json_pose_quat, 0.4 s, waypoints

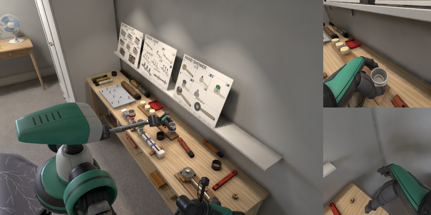R 499 -501 269, 72 25 -64, 34 -94 1, 96, tips 15 -12 123, 21 106 124, 4 106 125, -13 107 122, -28 104 102. L 718 195 96, 57 -31 -77, -48 -88 -1, 50, tips 16 -15 124, 24 -80 125, 6 -80 125, -10 -40 62, -21 -39 56. Base. Camera 9 -760 1096, 45 68 -58, 84 -54 1
{"right": {"position": [0.499, -0.501, 0.269], "rotation": [0.069, -0.893, -0.156, -0.417], "gripper": 0.096, "thumb": [0.015, -0.012, 0.123], "index": [0.021, 0.106, 0.124], "middle": [0.004, 0.106, 0.125], "ring": [-0.013, 0.107, 0.122], "little": [-0.028, 0.104, 0.102]}, "left": {"position": [0.718, 0.195, 0.096], "rotation": [0.082, 0.910, -0.235, 0.332], "gripper": 0.050, "thumb": [0.016, -0.015, 0.124], "index": [0.024, -0.080, 0.125], "middle": [0.006, -0.080, 0.125], "ring": [-0.010, -0.040, 0.062], "little": [-0.021, -0.039, 0.056]}, "base": [0.000, 0.000, 0.000]}

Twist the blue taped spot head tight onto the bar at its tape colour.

{"left": {"position": [0.676, 0.194, 0.145], "rotation": [0.066, 0.920, -0.187, 0.340], "gripper": 0.035, "thumb": [0.020, -0.059, 0.109], "index": [0.022, -0.056, 0.120], "middle": [0.006, -0.058, 0.118], "ring": [-0.010, -0.040, 0.058], "little": [-0.021, -0.039, 0.053]}}
